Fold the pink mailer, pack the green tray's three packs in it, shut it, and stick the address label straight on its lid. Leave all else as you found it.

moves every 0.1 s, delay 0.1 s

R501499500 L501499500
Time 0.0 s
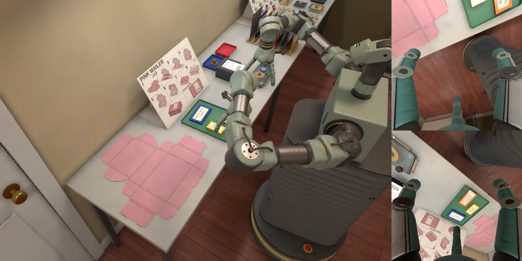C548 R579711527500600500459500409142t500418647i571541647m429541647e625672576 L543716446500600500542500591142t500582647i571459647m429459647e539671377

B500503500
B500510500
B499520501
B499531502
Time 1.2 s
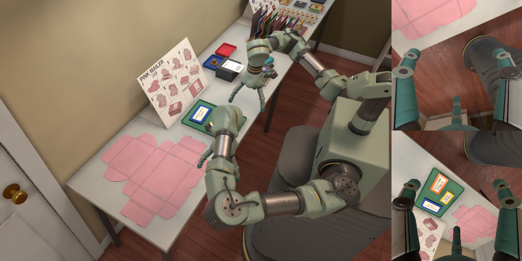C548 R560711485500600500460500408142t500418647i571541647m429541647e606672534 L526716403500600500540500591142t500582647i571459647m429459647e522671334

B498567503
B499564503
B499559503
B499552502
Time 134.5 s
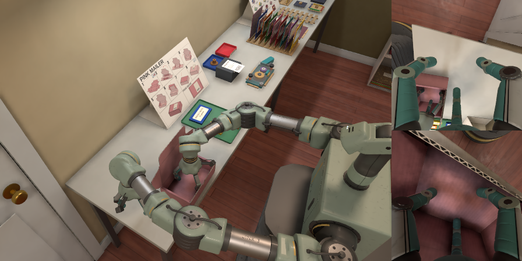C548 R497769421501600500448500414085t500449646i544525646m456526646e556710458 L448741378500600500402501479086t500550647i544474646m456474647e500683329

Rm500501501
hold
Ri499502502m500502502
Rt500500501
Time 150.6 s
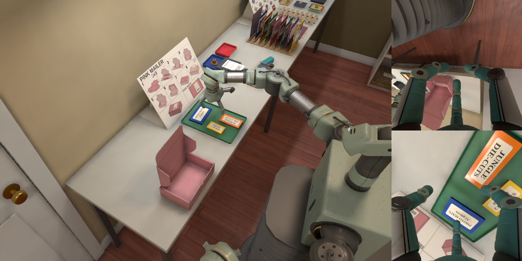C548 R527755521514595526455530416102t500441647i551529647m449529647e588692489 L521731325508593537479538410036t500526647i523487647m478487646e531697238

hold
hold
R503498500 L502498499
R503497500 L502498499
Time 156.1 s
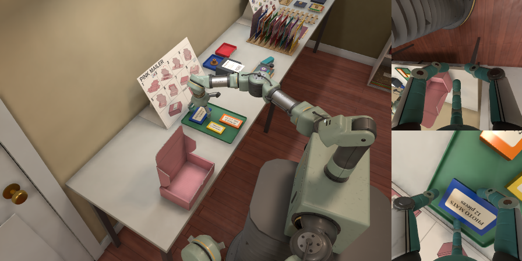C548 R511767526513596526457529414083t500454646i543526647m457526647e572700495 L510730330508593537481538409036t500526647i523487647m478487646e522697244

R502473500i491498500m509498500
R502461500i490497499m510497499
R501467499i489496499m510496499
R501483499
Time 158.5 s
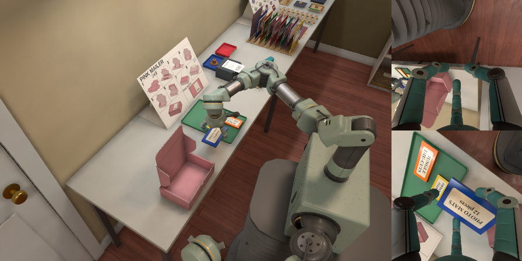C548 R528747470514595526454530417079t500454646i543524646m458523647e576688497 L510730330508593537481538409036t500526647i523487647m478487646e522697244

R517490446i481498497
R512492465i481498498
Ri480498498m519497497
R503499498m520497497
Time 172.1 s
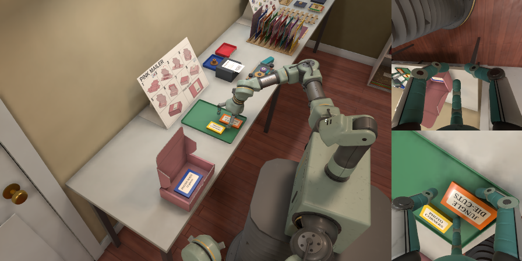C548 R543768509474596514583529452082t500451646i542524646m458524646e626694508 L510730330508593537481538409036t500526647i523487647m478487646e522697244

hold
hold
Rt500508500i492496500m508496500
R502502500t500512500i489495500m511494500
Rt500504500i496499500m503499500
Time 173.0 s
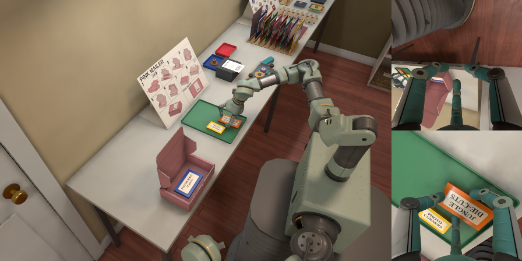C548 R543769509475596514583529452052t500472643i534514645m466514645e626694508 L510730330508593537481538409036t500526647i523487647m478487646e522697244

Rt500486505i500505502m500505502
Rt500474510i500511503m500511503
Rt500470510i500512503m500513503
Rt500490502i499508501m502508501
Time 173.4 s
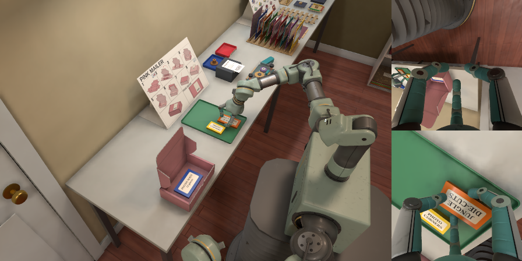C548 R543768510474596514583529452058t500465646i535514646m465514647e626694508 L510730330508593537481538409036t500526647i523487647m478487646e522697244

Rt500501500i497508501m504508501
R502501499t500505499i495508501m505508500
R503502499500500499500
Ri494505500m506505499
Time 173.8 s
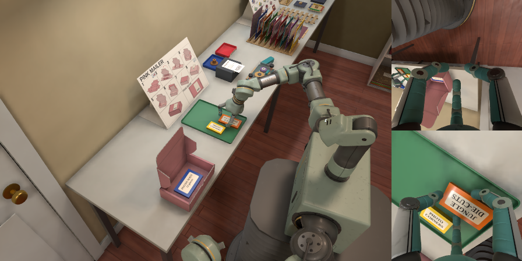C548 R543768509474595514583530452063t500462647i535520647m465520647e626694508 L510730330508593537481538409036t500526647i523487647m478487646e522697244

Ri493504500
R503503499i493504499m507502499
Ri492503499
R503503499m508500499
Ri491502499
Rm509499499
Ri490502499
Rm510499499
Ri490501499m511498499
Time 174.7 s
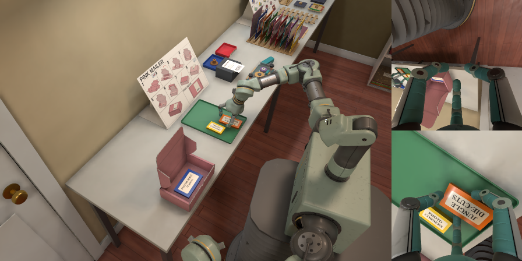C548 R543768509475596514583529453062t500463647i534520647m465521647e626694508 L510730330508593537481538409036t500526647i523487647m478487646e522697244

Ri489501499
Ri489501498m512498498
R503499499i488500498m512498498e499496501
R503494499m513497498
R502481500i488500498
R501466500
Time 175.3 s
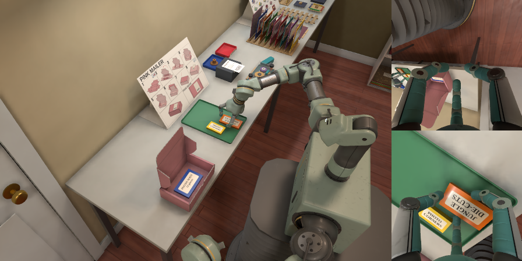C548 R543768509475596514583529452062t500463647i534520647m465520647e626693508 L510730330508593537481538409036t500526647i523487647m478487646e522697244

R500463499i487498497m514497497
R501476498
Ri486497497m515496497
hold
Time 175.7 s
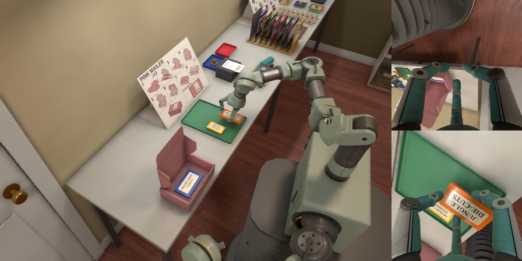C548 R544757509475596514583529452062t500463647i534521647m466520647e628690508 L510730330508593537481538409036t500526647i523487647m478487646e522697244

Ri486497496m516496496
Ri485496496
hold
Ri484496496m516497496
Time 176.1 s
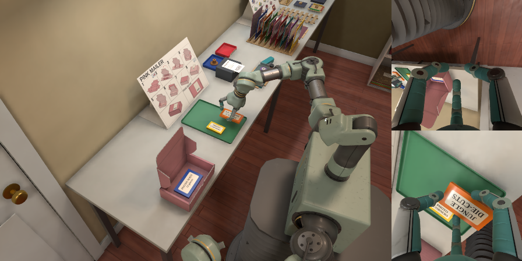C548 R543757509475596514583529452061t500463647i534520647m466518647e628690508 L510730330508593537481538409036t500526647i523487647m478487646e522697244

R499497495500504500500m517497496
R497495485500511500500m517497495
R495493476500517500500i483496496
R495492472501521500500m517498495
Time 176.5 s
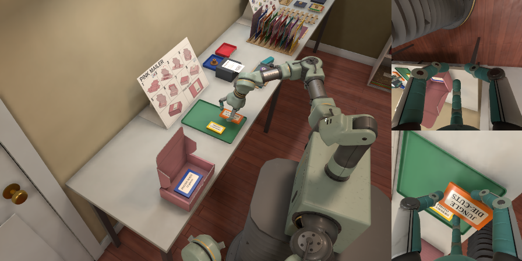C548 R543756507476596515580529448060t500463647i534519647m466518647e627690508 L510730330508593537481538409036t500526647i523487647m478487646e522697244

R495492471501522500500i482496496
R495493471500522500500m518498496
R495493471500522500500i481496495
R495493471500521500500
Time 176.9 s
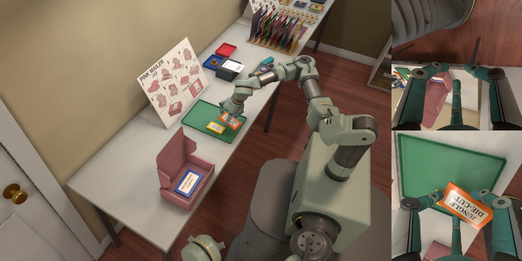C548 R541754497481596522564529429060t500463647i534519647m467518646e618689508 L510730330508593537481538409036t500526647i523487647m478487646e522697244

R496493471500521500500i480496495e467491497
R496493471500521500500i480496495m519498495e466492496
R496492470500522500500
R495492470500522500500i479496495
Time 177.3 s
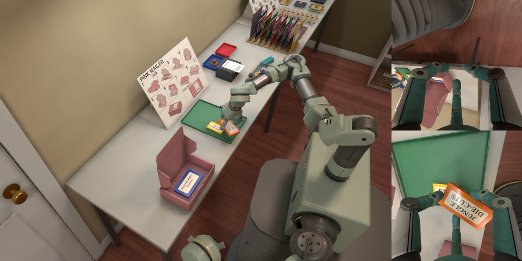C548 R539752487487596526542529414060t500463647i534518647m467518647e607686507 L510730330508593537481538409036t500526647i523487647m478487646e522697244

R496493470500522500500m520498495
R496493470500522500500i479496494
R496493470500521500500i478496494
R496493470499521500500m521499495
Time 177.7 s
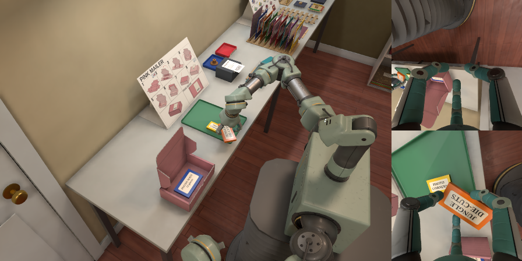C548 R538750476495596529517530406060t500463647i534518647m466518647e594685504 L510730330508593537481538409036t500526647i523487647m478487646e522697244

R496493470499521500500
R496493470500522500500
R496493469500522500500i477497494m522498494
R496493469500522500500
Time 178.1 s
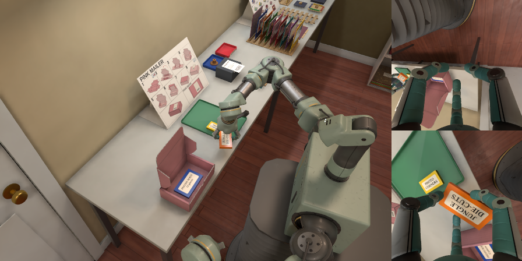C548 R536747465503596529491529405060t500463647i534518647m467519647e581685500 L510730330508593537481538409036t500526647i523487647m478487646e522697244

R496493469500521500500
R496493469500521500500i476496494
R493494467500519500500m523497494
R488495463500515500500i476497493
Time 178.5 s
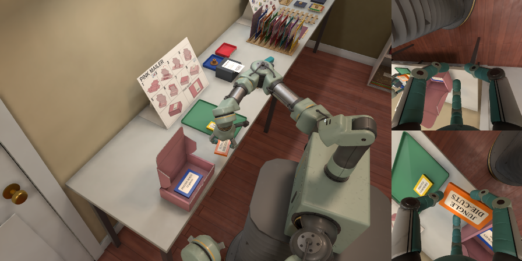C548 R534746455510595528469530410060t500463647i534518647m467519647e570686494 L510730330508593537481538409036t500526647i523487647m478487646e522697244

R481497458499510501500i475497493
R474500453
R469502451m524497493
R466503452500500500500
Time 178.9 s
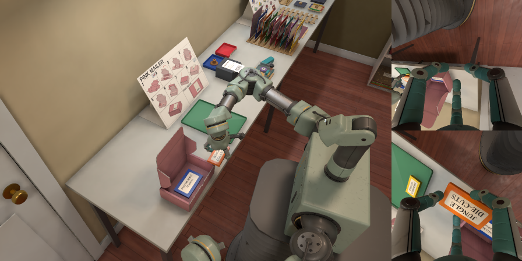C548 R528744439514596525452529417060t500463647i533518647m467519647e556688484 L510730330508593537481538409036t500526647i523487647m478487646e522697244

R464504459i475496492
R462506470i474496492
R460509481m525497493
R459511489
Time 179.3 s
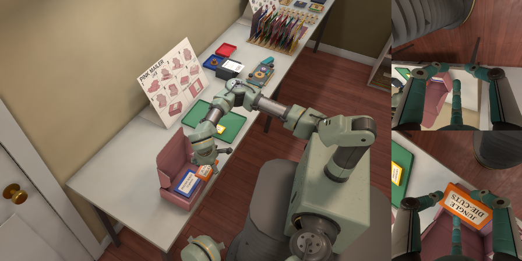C548 R514746423515595526452530417060t500463647i533518647m466519647e542689468 L509730330508593537481538409036t500526647i523487647m478487646e522697244

R463515493m525496492
R471521497m526496492
R482528499i473496492
R491531501
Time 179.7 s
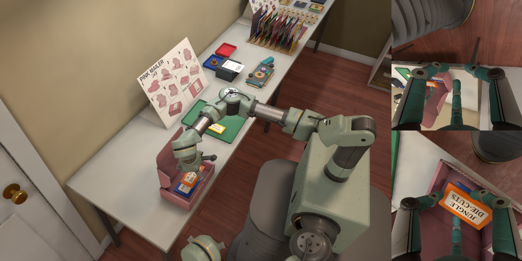C548 R501751420515595525452530417060t500463647i533518647m467519647e537691458 L510730330508593537481538409036t500526647i523487647m478487646e522697244

R497530501i473496491
R500524501m527496492
R501515501i472496491
R501507500m527496491
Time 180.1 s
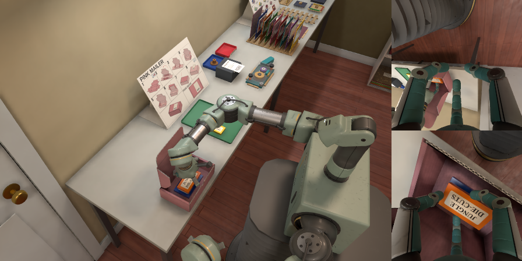C548 R497763420515596525452529417060t500463647i533518647m467519647e536699457 L510730330508593537481538409036t500526647i523487647m478487646e522697244

hold
R502499500m528496491
Rm528496491
hold
Ri471497491
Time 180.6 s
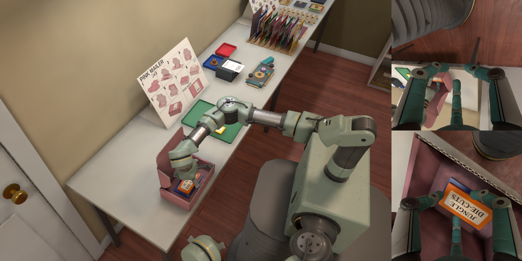C548 R497765420514596525452529417059t500463647i533518647m467519647e536700457 L510730330508593537482538409036t500526647i523487647m478487646e522697244

hold
Ri471497490m529495491
hold
R502499502
Ri470496490m529495490
Rm530495490
R501499501
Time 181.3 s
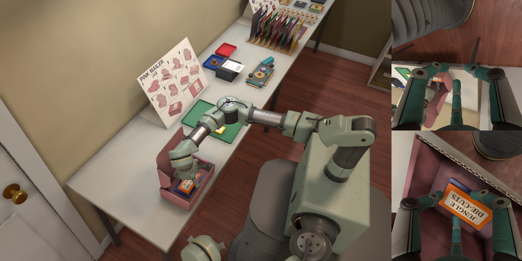C548 R498765420514596525452529417059t500463647i533519647m467519647e537700457 L510730330508593537481538409036t500526647i523487647m478487646e522697244

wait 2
Rt500492500i477501493m523500493
Rt500490500i480503494m520502494
Rt500491500i482504494m518503494
R502499501i483503495m517503495
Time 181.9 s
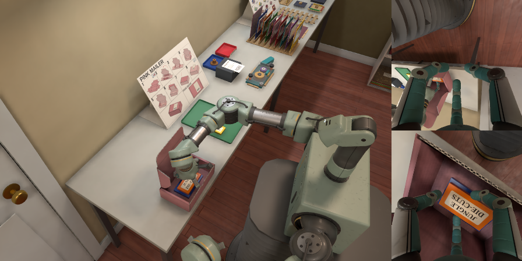C548 R498765420515596525452529417063t500459647i533519647m467519647e537700457 L510730330508593537481538409036t500526647i523487647m478487646e522697244

Ri484502495m516502495
Ri486501496m514501496
Ri487501497m513500497
Ri488501497m512500498
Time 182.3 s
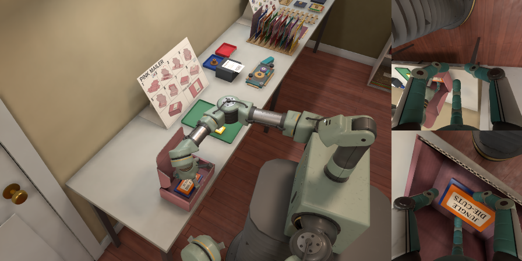C548 R498765420515596525452529417071t500453647i534525645m466524645e537700457 L510730330508593537481538409036t500526647i523487647m478487646e522697244

Ri489501498m511500498
Ri490501499m510500499
Ri491501499m509500499
Ri492501499m507500499
Ri493501500m506500500
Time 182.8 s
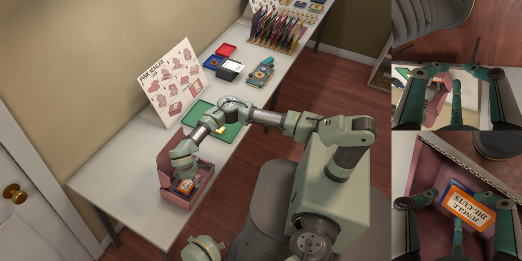C548 R498765420515596525452529417072t500453647i534526645m465525646e537700457 L510730330508593537481538409036t500526647i523487647m478487646e522697244

Ri494501500m505500500
Ri495501500m504500500
Ri497501500m503500500
Ri498501500m502499500
Ri499500500m501499500
Ri500500501m500499500
Ri501500501m499499501
Ri502500501
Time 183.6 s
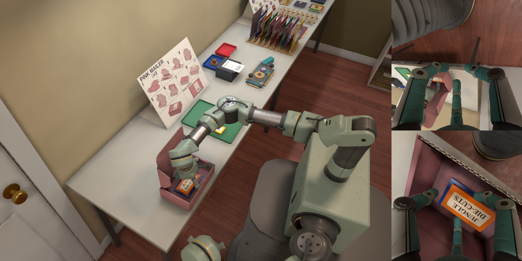C548 R498765420514596525452529417074t500453647i534526646m463524646e537700457 L510730330508593537481538409036t500526647i523487647m478487646e522697244

R501500501i504500501m498500501
Ri505500501m498500500
Ri506500500m497500500
Ri506499500m497500500
Ri507499500m497500500
Ri503499500m497501500
